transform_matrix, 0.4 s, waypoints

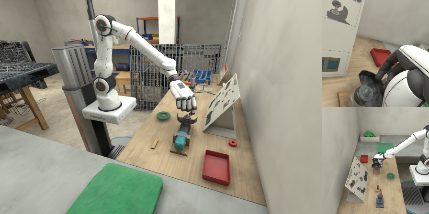R 630 -38 129, 10 -6 -99, 72 -68 11, 35, tips 22 28 163, 22 107 166, 9 62 105, -14 58 93, -30 55 84. Base. Camera 721 -778 590, -28 82 -50, 95 31 -2
matrix: 0.686 0.720 0.103 0.630 0.727 -0.685 -0.055 -0.038 0.031 0.113 -0.993 0.129; gripper: 0.035; thumb: 0.022 0.028 0.163; index: 0.022 0.107 0.166; middle: 0.009 0.062 0.105; ring: -0.014 0.058 0.093; little: -0.030 0.055 0.084
base: 0.000 0.000 0.000

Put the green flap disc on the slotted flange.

matrix: 0.761 0.594 0.263 0.579 0.618 -0.786 -0.013 -0.009 0.199 0.172 -0.965 0.136; gripper: 0.072; thumb: 0.022 0.000 0.177; index: 0.021 0.133 0.178; middle: 0.009 0.061 0.105; ring: -0.014 0.057 0.093; little: -0.029 0.055 0.084
